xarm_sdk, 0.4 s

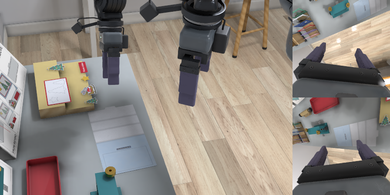R 422 -375 206, 11 46 -88, 1 -89 -46, 94. L 319 -28 445, 0 0 -100, -54 -84 0, 94. Camera 550 529 911, -19 -74 -65, -97 23 2
right.set_servo_cartesian([422.4, -374.9, 206.4, -152.3, -5.8, -2.2])
right.set_gripper_position(850)
left.set_servo_cartesian([319.4, -27.8, 444.5, 179.8, -0.2, -32.7])
left.set_gripper_position(850)

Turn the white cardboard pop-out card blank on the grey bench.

right.set_servo_cartesian([439.3, -333.3, 169.7, -159.6, -4.7, 10.9])
left.set_servo_cartesian([319.7, -27.6, 445.3, 179.8, -0.2, -32.6])
